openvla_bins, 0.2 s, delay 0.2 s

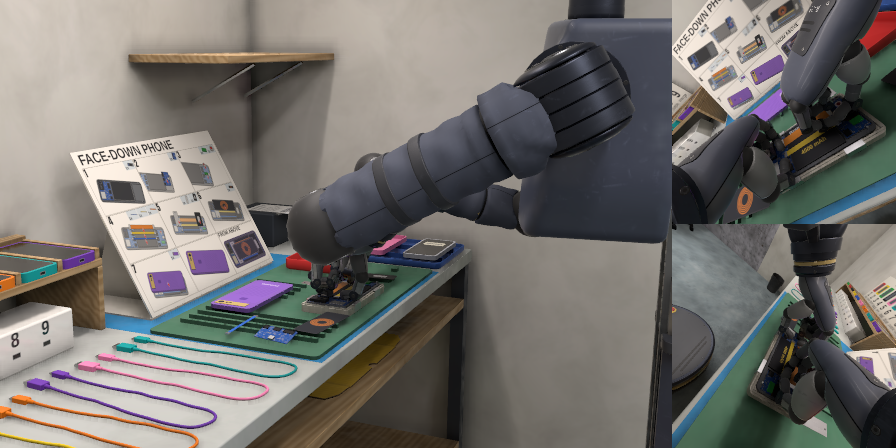R 34 111 1550, -4 99 14, -41 11 -91, 0, tips 17 40 105, 19 51 107, 7 44 68, -10 42 60, -22 40 55. L -1 128 1465, -8 97 23, 91 16 -38, 4, tips 17 -33 106, 18 -61 107, 7 -44 74, -10 -40 66, -22 -39 59. Base. Camera 1291, 0 -98 -20

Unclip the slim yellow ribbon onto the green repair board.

128 127 128 128 128 128 1 128 128 128 128 128 128 128 128 128 128 128 128 128 128 128 128 128 128 128 128 128 0 128 129 128 128 130 128 128 128 128 128 128 128 128 128 128 128 128 128
